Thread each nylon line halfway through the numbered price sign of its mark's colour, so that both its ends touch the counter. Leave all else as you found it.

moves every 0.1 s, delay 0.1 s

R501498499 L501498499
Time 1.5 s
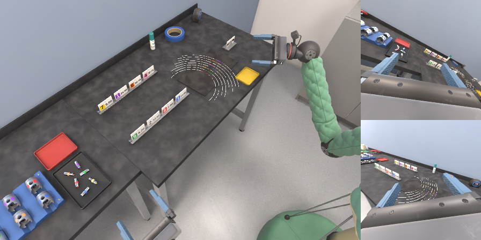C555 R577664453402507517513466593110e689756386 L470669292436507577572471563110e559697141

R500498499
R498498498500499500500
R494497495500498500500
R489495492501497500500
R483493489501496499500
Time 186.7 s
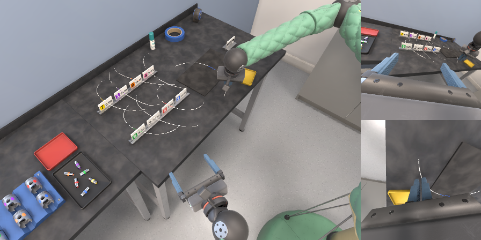C555 R554704438503595530401499513007e667634472 L507671324455521587588492547110e542684153

R500506500
R500509501
R500509501
R500506500
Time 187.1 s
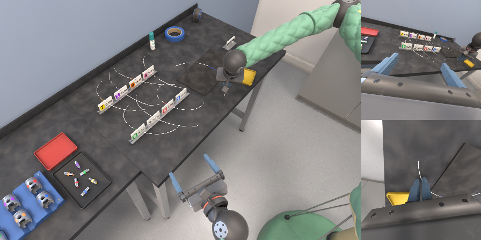C555 R554707438503595530401500513007e666634472 L507671324455521587588492547110e542684153

R500503499
hold
hold
R501500499500500500493
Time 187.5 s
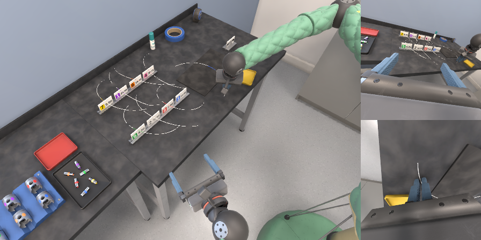C555 R554709438503595530401499513007e666634472 L507671324455521587588492547110e542684153

hold
hold
hold
hold
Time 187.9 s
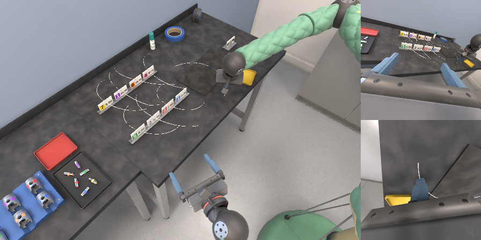C555 R554709438504595530401500513000e666634472 L507671324455521587588492547110e542684153

hold
R500496500
R500492500
R499482500
R498473500500499500500
R496462502500497500500
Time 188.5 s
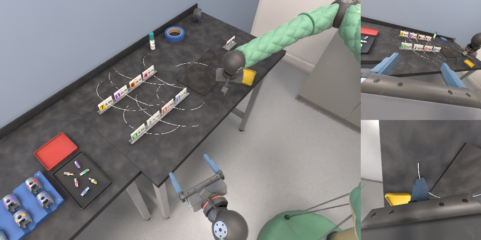C555 R553704439503595530401500513000e666634472 L507671324455521587588492547110e542684153

R494455505500496500500
R491449507500495500500
R488446508500494500500
R487444509500493500500
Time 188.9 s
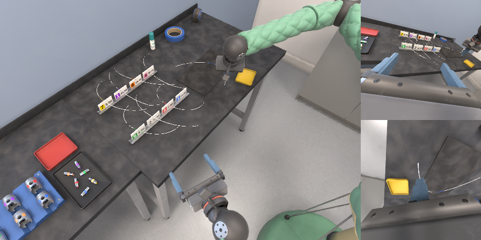C555 R550686441501595530400499506000e666632472 L507671324455521587588492547110e542684153

R486445510500493500500
R485446511501494500500
R482446512501494500500e478490499 Le499501502
R480449512500495500500e476489499
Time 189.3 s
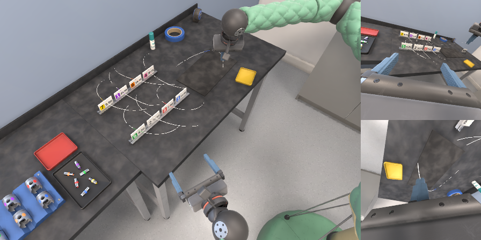C555 R544664446499595530400499497000e661629471 L507671324455521587588492547110e542684153

R479449514500496500500e473488498
R478452513501495500500
R477456512501495500500
R476470507501494500500
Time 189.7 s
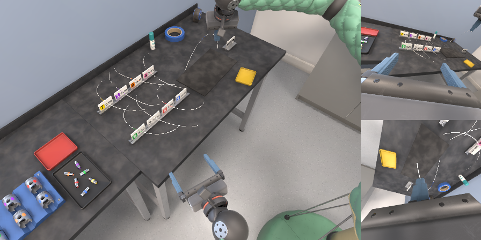C555 R534645451496595530401499490000e652624471 L507671324455521587588492547110e542685153

R475484503500493500500
R475505497500492501500
R473521492500491501500
R473534488501490500500
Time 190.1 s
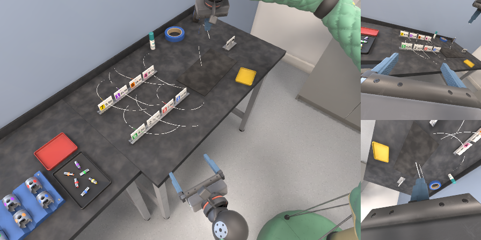C555 R524642452493595529402499480000e644624469 L507671324455521587588492547110e542685153

R472540485501489500500
R472544483500488501500e478508496
R472544484500489501500e479508496
R473543484500489501500e476510495
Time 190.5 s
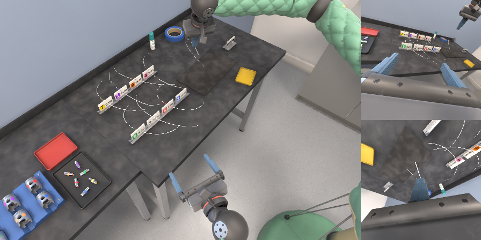C555 R512659446489595528406500465000e636627468 L507671324455521587588492547110e542684153

R472545483500488500500e474512494
R472544483500489500500e473511493
R472544483500489500500
R475539484500490501500
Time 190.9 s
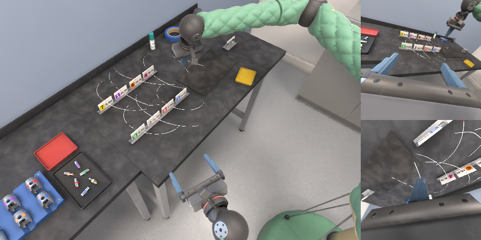C555 R500679440485595526413500450000e627631466 L507671324455521587588492547110e542685153

R479535484500490501500
R483527485500492501500
R488519487500494501500
R492512490500496501500
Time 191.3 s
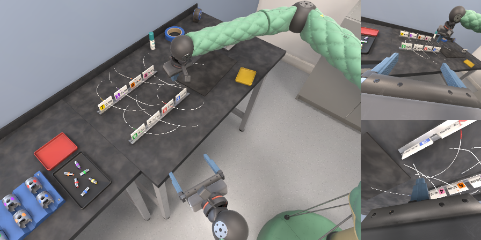C555 R491693434481595524420500440000e620635463 L507671324455521587588492547110e542685153

R496506494500497500500
R499501497
hold
R501498499
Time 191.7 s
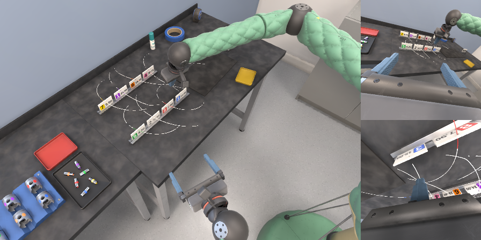C555 R489696432481595523422499437000e619636463 L507671324455521587588492547110e542685153

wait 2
R502499497
R503499496
R504499495
R505499495
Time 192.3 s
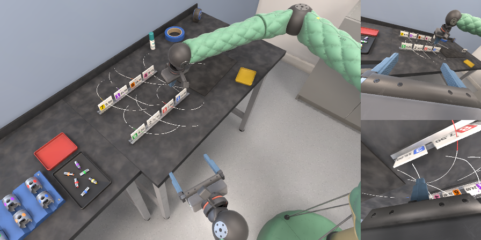C555 R490696431480595523422499437000e619636463 L507671324455521587588492547110e542685153

R505499495e494498498
R504497496
R504496496
R505498495499500499500
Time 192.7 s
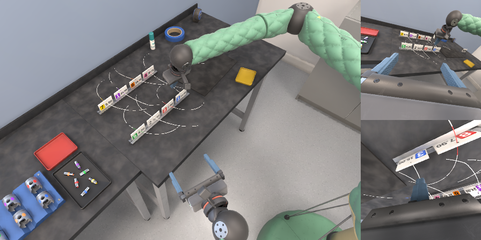C555 R491696430480595523422499437000e620635463 L507671324455521587588492547110e542685153

R508501494496500497500
R510503492492500494500
R512504490489500491500
R512503489488500490500
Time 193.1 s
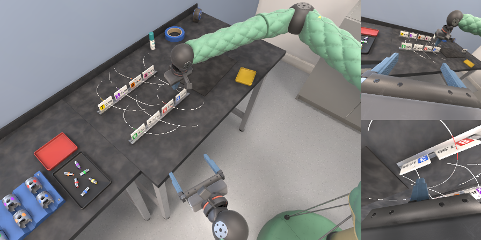C555 R495697427486598516422499437000e621636463 L507671324455521587588492547110e542685153

R510501490489500491500
R507499492492500494500
R504498495496500497500
hold
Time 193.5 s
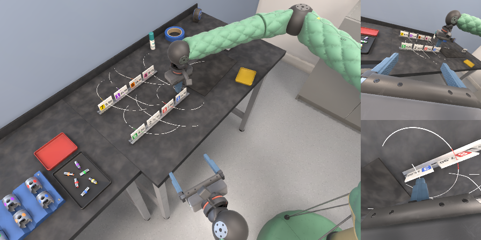C555 R498698424497600503422499437000e620637463 L507671324455521587588492547110e542685153

hold
hold
R501498499500500500510
hold
hold
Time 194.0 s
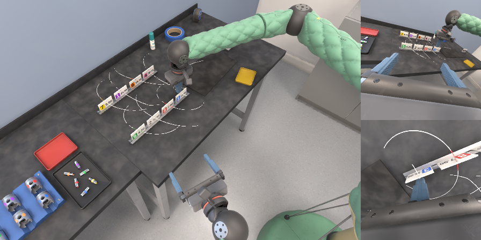C555 R498698424498600502422499437010e620637463 L507671324455521587588492547110e542685153

hold
R500495499500500500528
R500491500
R501486499501500501500
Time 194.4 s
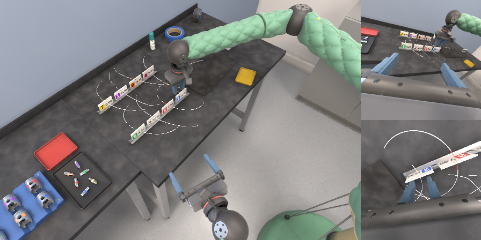C555 R498697424498600502422499437038e620636463 L507671324455521587588492547110e542685153

R503483498502499502500
R506484494505496504500
R510490490509493508500
R513496486511491510500
